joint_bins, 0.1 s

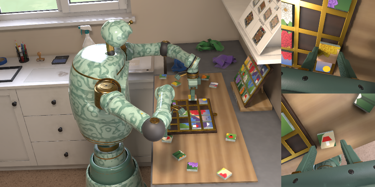R joints 91 52 -90 138 -133 109 65, 338 -186 67, 0 -1 -100, -24 -97 1, 58. L joints 87 33 -80 101 120 -116 105, 489 134 67, -1 -2 -100, 1 100 -2, 46. Torso joints 292. Base. Camera 351 -1604 1099, -8 86 -50, 100 4 -8

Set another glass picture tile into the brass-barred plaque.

124 127 125 127 123 125 129 123 125 128 128 128 124 130 127 102 128 128 128 128
